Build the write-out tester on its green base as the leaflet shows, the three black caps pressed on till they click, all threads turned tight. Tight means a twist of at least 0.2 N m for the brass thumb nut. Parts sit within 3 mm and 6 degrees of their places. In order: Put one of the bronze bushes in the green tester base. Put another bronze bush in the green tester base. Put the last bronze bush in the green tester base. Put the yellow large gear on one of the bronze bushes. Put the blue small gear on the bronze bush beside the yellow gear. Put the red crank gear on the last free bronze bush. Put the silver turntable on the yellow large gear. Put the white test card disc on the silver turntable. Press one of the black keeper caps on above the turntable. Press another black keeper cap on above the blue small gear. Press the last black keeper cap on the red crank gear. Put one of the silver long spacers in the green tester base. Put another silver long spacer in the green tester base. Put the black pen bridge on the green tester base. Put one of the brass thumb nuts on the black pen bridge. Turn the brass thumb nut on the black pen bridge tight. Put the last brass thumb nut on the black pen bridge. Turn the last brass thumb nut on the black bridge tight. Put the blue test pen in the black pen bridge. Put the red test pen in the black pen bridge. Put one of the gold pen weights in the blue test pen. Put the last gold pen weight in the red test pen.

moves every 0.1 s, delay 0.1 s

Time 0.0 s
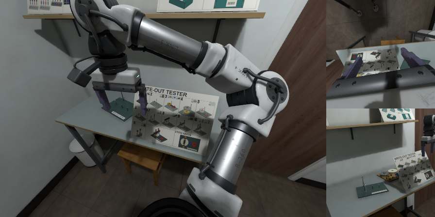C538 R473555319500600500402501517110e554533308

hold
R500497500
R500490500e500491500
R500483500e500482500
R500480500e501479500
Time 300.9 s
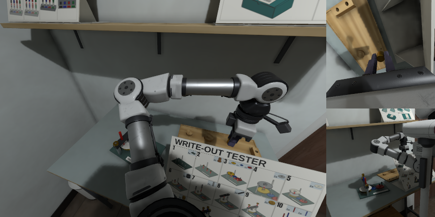C538 R561591316501600500454500411021e469548325

R448500510500502500500e449510475
R448500510500502500500
R447501510e453509467
R447501511500502501500e455502460
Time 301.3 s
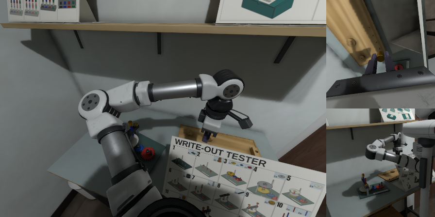C538 R538591321501600500452501413021e447553312

R448500510e459498456
R448500510500502500500e463500454
R448500510e468501454
R448500510500502500500e473498453
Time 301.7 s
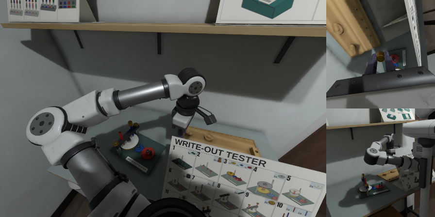C538 R515591325501600500449501414021e430553292

R447500510500502501500e478497454
R447500510e483496456
R448500510500501500500e486498459
R448500510500502500500e488504466
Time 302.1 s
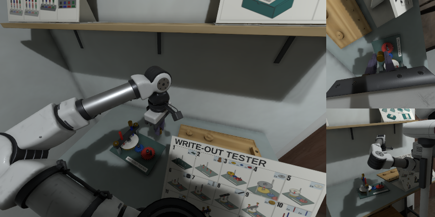C538 R492591330501600500447501415021e422552272

R448500510500502501500e492500469
R448500510500502501500e495495470
R449500510e496501477
R452501510500502500500e496505483
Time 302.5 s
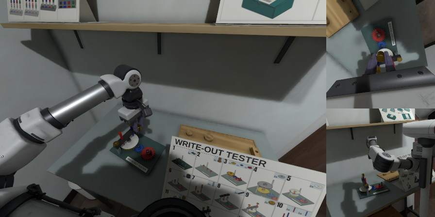C538 R470591334501600500445501417021e419553260

R458502508e500494484
R466503507500501501500e501491487
R475503505
R484505503
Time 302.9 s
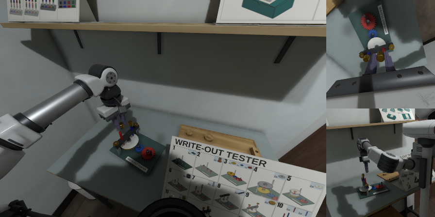C538 R453592338501600500443501418021e419552255

R491505502
hold
hold
hold
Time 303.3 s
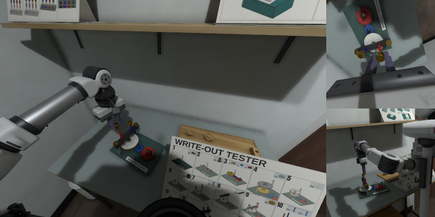C538 R449594338501600500443501418021e418553255

hold
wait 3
R501507500501500500505
R501514501
R501516501500501500500
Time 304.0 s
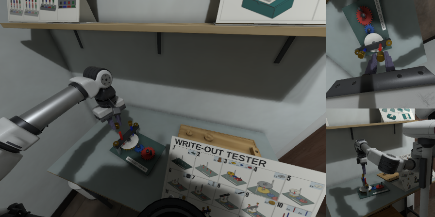C538 R450596338501600501443501418021e418554254

R502515501
R502513501
R500510500
R499510500
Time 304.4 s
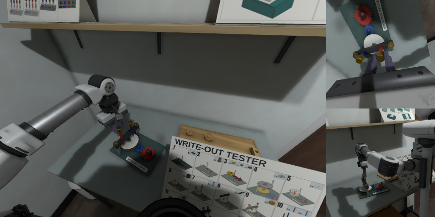C538 R450602339501600501442501418021e417557255

R499510499
R500508499
R500506500
R500504500
